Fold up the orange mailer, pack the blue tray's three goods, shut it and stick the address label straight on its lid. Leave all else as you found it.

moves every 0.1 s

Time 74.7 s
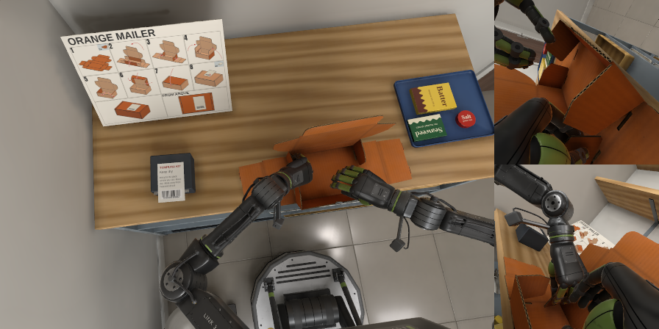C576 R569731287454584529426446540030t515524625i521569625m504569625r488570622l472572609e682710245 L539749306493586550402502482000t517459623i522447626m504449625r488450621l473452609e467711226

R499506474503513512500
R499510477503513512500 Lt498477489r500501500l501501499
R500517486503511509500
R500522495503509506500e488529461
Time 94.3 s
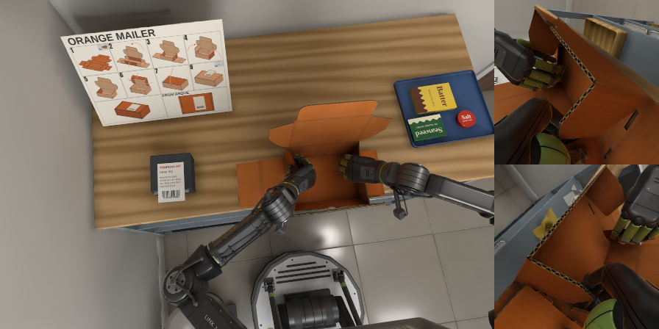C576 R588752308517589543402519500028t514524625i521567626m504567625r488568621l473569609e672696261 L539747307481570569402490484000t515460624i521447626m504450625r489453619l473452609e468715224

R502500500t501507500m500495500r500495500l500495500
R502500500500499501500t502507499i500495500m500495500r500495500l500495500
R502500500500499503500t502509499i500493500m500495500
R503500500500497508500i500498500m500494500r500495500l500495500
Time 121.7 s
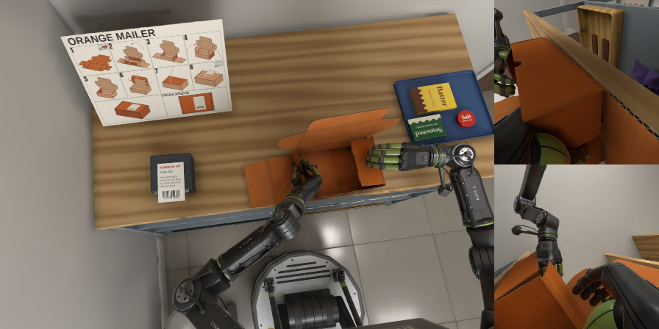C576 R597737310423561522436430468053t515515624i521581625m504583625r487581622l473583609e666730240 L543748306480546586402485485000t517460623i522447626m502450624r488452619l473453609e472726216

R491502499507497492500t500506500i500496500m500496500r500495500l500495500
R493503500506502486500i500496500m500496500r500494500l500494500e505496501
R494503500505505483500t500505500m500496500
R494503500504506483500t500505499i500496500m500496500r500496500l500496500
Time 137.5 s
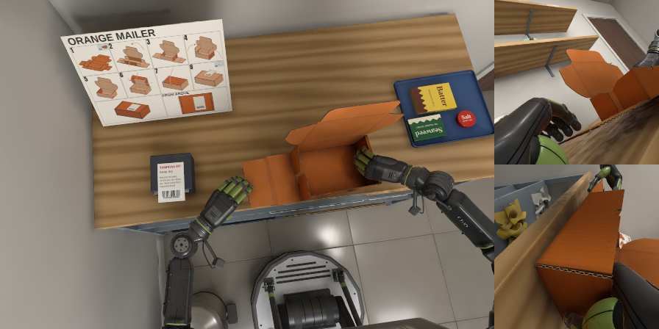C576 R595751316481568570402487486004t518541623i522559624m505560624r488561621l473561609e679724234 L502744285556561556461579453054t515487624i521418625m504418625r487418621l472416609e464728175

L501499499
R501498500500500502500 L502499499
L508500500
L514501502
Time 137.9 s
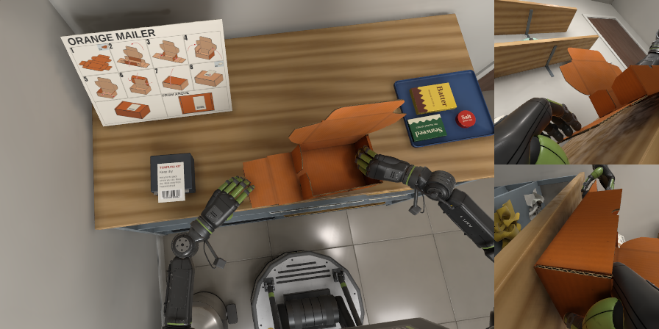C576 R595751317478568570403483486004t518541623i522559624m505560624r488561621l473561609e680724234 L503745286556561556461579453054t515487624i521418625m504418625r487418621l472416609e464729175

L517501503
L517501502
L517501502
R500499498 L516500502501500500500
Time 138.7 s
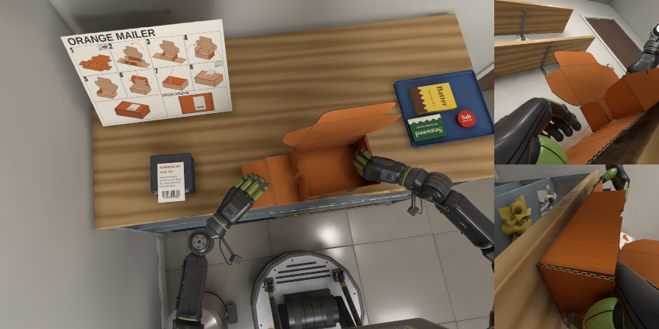C576 R595751317486566574401496485004t518541623i522559625m505560624r488561621l473561609e678724235 L513746288556560557461580454054t515487624i521418625m504418625r487418621l472416609e467732178

R497509497506500486500
R497511498507500487500
R499511498505500492500
Rt503534480i498482492r500497499l500499500
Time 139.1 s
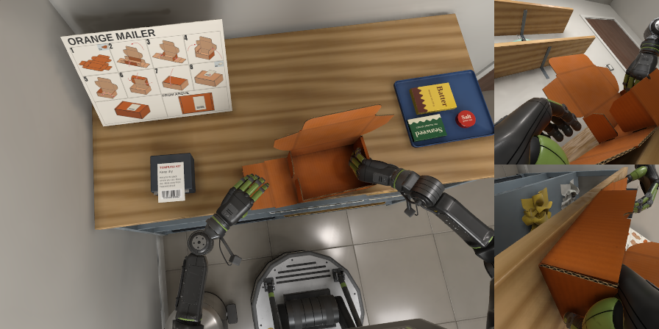C576 R594751316497563577402513486004t518541623i522559625m505559624r488559621l473561609e675725237 L513746287556560557461580454054t515488624i521418625m504418625r487418621l472416609e467732178

hold
hold
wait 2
L501500502t501500500
hold
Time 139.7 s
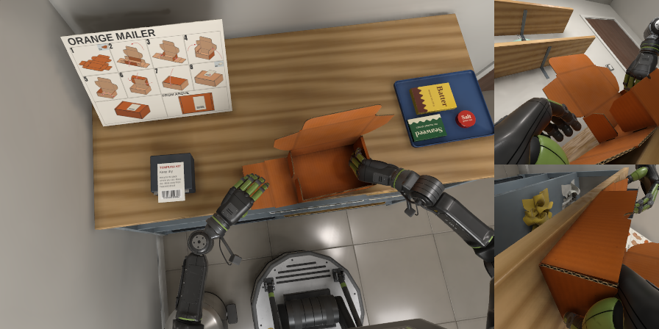C576 R594751316497563577402513485004t518541623i521559624m505559624r487559621l473560609e675725238 L513746288556560557461580454055t515488624i521418625m504418625r487418621l472416609e467732178

hold
hold
L506484499501499499500e495496499
L512469499503499497500e493493498
L520463501503499497500e491491504
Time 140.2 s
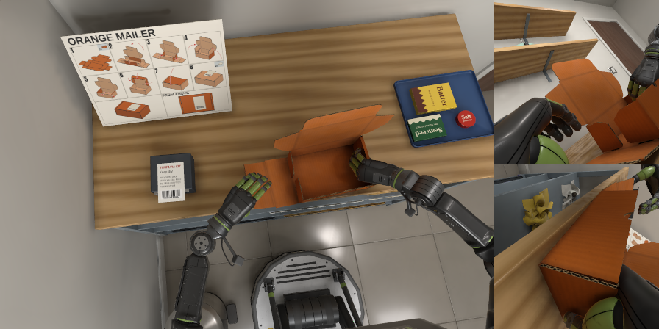C576 R594752316497563577402513485004t518541623i521559624m505559624r487559621l473560609e675725238 L515739288557558559463582455055t515488624i521418625m504418625r487418621l472416609e466730178

L527463505502500498500e490490512
L532467506502500499500t500498501e490490518
R501510499 L536473507502500499500e492490522
L538480507502500498500e495492526
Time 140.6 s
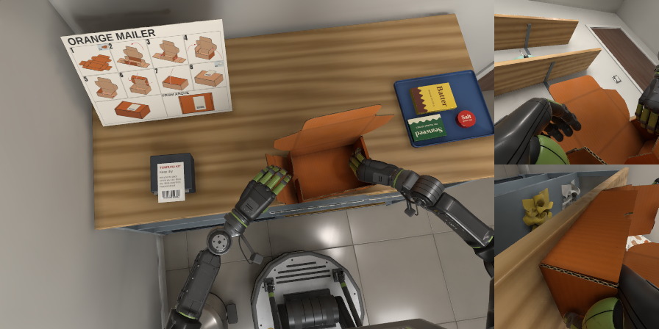C576 R594751316497563577402513485004t518541623i521559624m505559624r487559621l473560609e675725238 L528725290558555560465583457056t514489625i521418625m504418625r487418621l472416609e461726185

L537486508t501497500e497493528
L533492507501500499500e499494526
L525496505t502498499
L503498500
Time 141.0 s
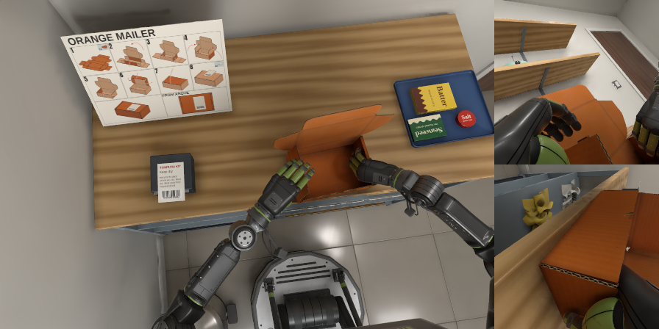C576 R594751316497563577402513485004t518541623i521559624m505559624r487559621l473560609e675725238 L542721294559553561466585459054t514487625i521418625m504418625r487418621l472416609e460722196

L480500496t502499500
L465505493499500501500
L458508492498500501500t501500500e500505470
L459513492498500501500e502504472
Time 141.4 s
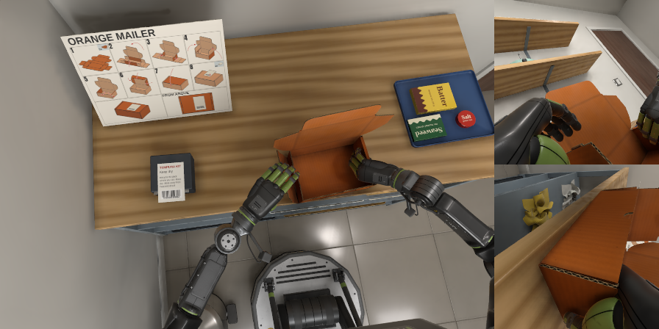C576 R593751316497563577402513485004t518541623i521559624m505559624r487559621l473560609e675726238 L529723291558554560466584458053t516487625i521418625m504418625r487418621l472416609e461725186

L461516493499500501500t500498500i500503500m500503500r500503500l501503500e504505476
L462514496500497501500t499495500m500501500
L463510499501494501500t500490499i500505500m500502500l500502500
L463509499502493501500t499500500i500501500m500500501
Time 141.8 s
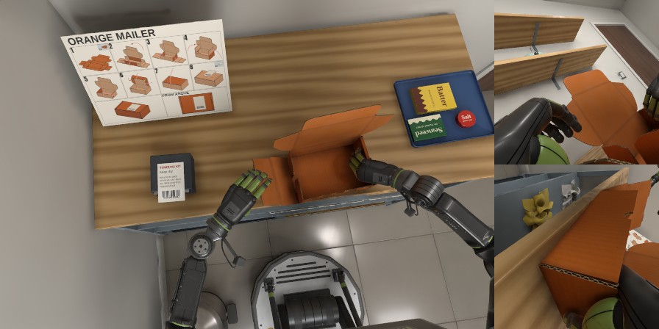C576 R593751316497563577402513485004t518541623i521559624m505559624r487559621l473560609e675725238 L512729288555555563467583456046t516482624i521422625m504420625r487421622l473419609e463727176

L464511499502493501500m500502500
L468517498502493500500e511510486
L474522496502493500500e514511488
L485515497
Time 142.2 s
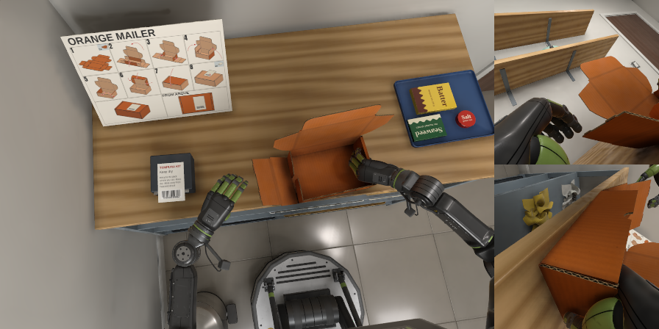C576 R593751316497563577402513485004t518541623i521559624m505559624r487559621l473560609e675726238 L497736287548553570471585456048t515484624i521422625m504422625r487421622l472419609e468732170

L496505500
L501500501500500501500
hold
L503502501
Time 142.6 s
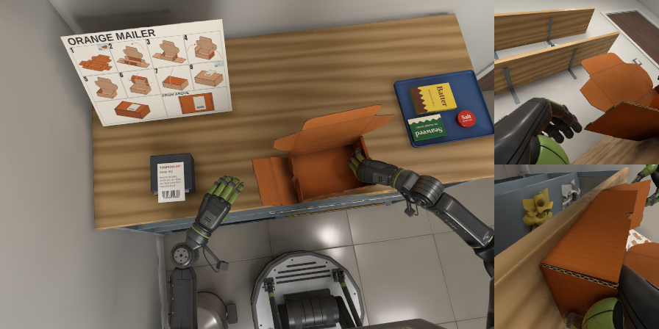C576 R593751316497563577402513485004t518541623i521559624m505559624r487559621l473560609e675725238 L496737287546553571471585456048t515484624i521422625m504422625r487421622l472419609e469732170

L511516504501499499500
L521528508503499498500
L528522509
L531508509501501500500e513510508
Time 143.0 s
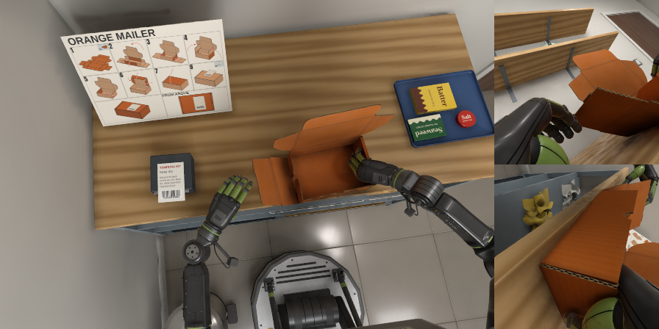C576 R593751316497563577402513485004t518541623i521559624m505559624r487559621l473560609e675725238 L504746289547550573473587458048t515484624i521422625m504422625r487421622l472419609e478740172

L531495510503504500500e505505513
L531486510505507500500
L532483511506512501500
L532484511506515502500
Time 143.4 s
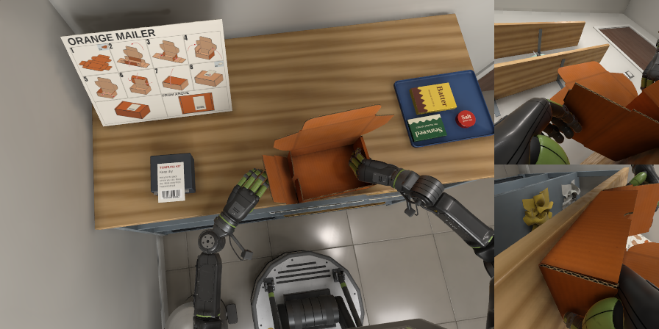C576 R594751316497563577402513485004t518541623i521559624m505559624r487559621l473560609e675726238 L518741294555546570468589467048t515484624i521422625m504422625r487421622l472419609e480742180

L526488509505513502500
L521493507504511502500
L519495507504510502500
L518496507504510502500e501497523
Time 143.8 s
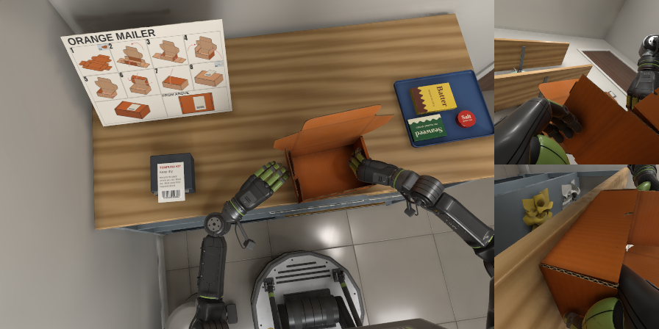C576 R593751316497563577402513485004t518541623i521559624m505559624r487559621l473560609e675725238 L528738297565543563460590480047t515484624i521422625m504422625r487421622l472419609e481742191

L516497505504510503500
L514498504505509504500
L513499504505509504500
L513499504504509505500i500498501
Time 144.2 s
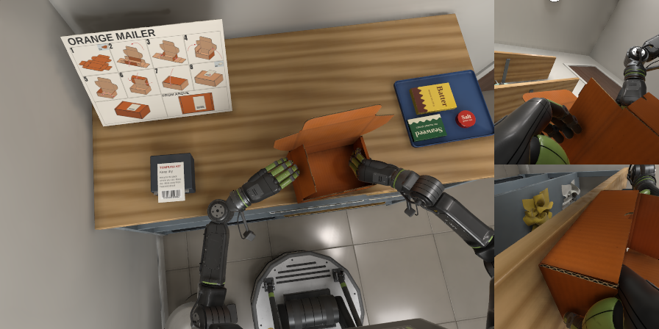C576 R593751316497563577402513485004t518541623i521559624m505559624r487559621l473560609e675725237 L534737299572542556454588493047t515484624i520424625m504422625r487421622l472419609e482740200

L513500503503507506500i501497501
L512501501503505507500i501496501
L510501500503505508500
L509500500502505508500i501498500
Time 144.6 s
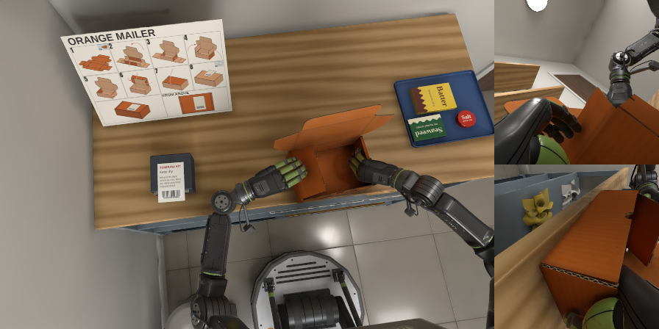C576 R593751316497563577402513485004t518541623i521559624m505559624r487559621l473560609e675725237 L539737300572546551445584502048t515484624i521421626m504422625r487421622l472419609e481738206

L506501500501503506500
hold
hold
Li501501500
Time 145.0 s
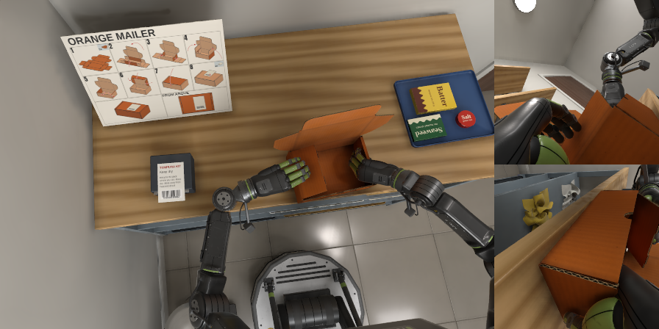C576 R593751316497563577402513485004t518541623i521559624m505559624r487559621l473560609e675725237 L540737300571550550441581504049t515485624i521419626m504422625r487421622l472419609e480737207

L501500500500500501500i501502500
L503500500500501505500
L504500500501501509500
L504500499501501511500t501500500i501502499
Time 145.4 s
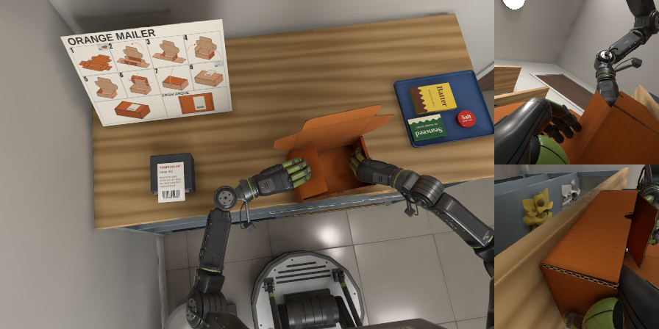C576 R593751316497563577402513485004t518541623i521559624m505559624r487559621l473560609e675725237 L541737300567556549434575505049t515485624i521420626m504422625r487421622l472419609e478735208

L504500499501502511500i501503499
L504500500501501511500
L504500500501499511500
L504500500501498511500e488489503
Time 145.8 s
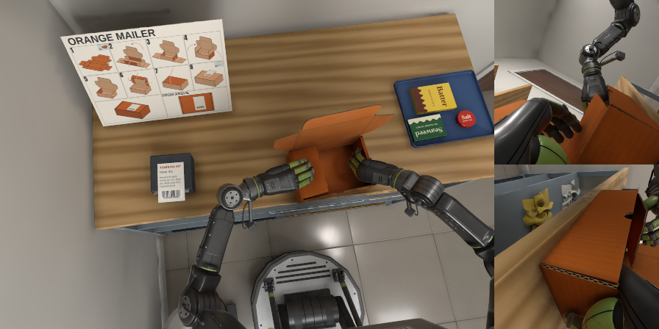C576 R593751316497563577402513485004t518541623i521559624m505559624r487559621l473560609e675725237 L542738300557565550423563506048t515485624i521422625m504422625r487421622l472419609e474731210

L505500501500497511500i500501501e488488504
L505501501500496513500t500499500i500501501e488486505
L506502501500495516500
L506504502499494517500i500501500
